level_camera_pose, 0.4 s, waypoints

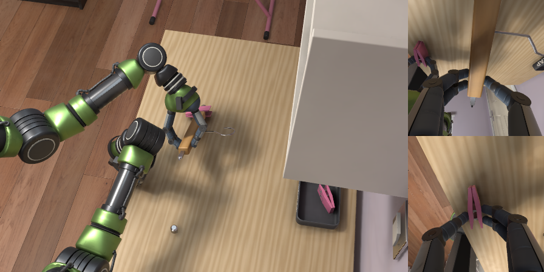R -218 1275 750, 0 100 -1, 91 0 -41, 21, tips 0 -20 146, 12 17 147, -12 18 147. L -64 1179 793, 6 81 -58, 98 -15 -10, 22, tips 0 20 145, 12 -18 146, -12 -19 146. Base. Camera 1308, -1 82 57, 100 1 0
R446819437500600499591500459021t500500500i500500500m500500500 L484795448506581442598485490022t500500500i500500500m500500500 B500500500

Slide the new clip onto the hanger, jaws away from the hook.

R445811435507600507594496466002t500517493i500488495m500488496 L484795448506581442598485490007t500479491i500520491m500517493
